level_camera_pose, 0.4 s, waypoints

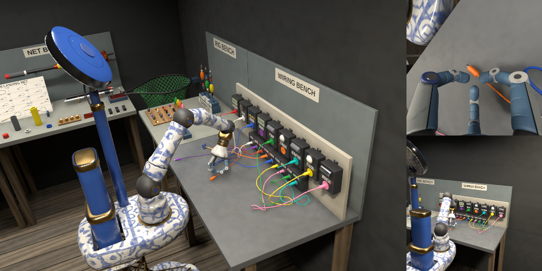R -52 1074 1518, -37 85 -37, 59 53 61, 20, tips 0 -18 133, 16 9 132, -16 9 132. Base. Camera 1930, -5 49 87, 99 10 0
R487768629463585463559553561020t500500500i500500500m500500500 B500500500

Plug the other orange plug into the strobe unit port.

R486776628462585464560553560020
